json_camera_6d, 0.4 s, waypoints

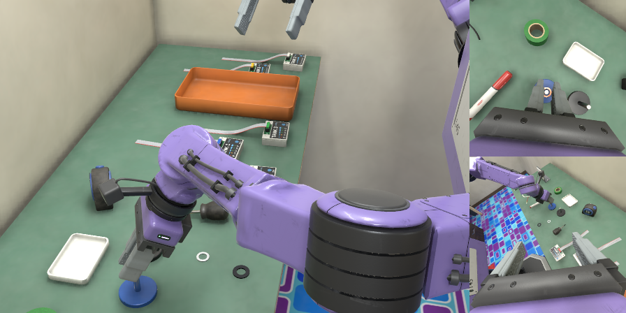R 56 -225 925, -34 92 -19, -83 -20 53, 94. L -157 164 797, -49 77 42, -19 -56 81, 19. Camera 653, -1 -82 -57
{"right": {"position": [0.056, -0.225, 0.925], "rotation": [-0.451, -0.336, -0.827, -0.826, -0.195, 0.529], "gripper": 0.094}, "left": {"position": [-0.157, 0.164, 0.797], "rotation": [-0.851, -0.314, -0.421, -0.192, -0.560, 0.806], "gripper": 0.019}}

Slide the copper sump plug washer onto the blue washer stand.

{"right": {"position": [0.056, -0.226, 0.925], "rotation": [-0.451, -0.336, -0.827, -0.826, -0.195, 0.529], "gripper": 0.094}, "left": {"position": [-0.157, 0.185, 0.812], "rotation": [-0.852, -0.313, -0.419, -0.190, -0.561, 0.806], "gripper": 0.015}}
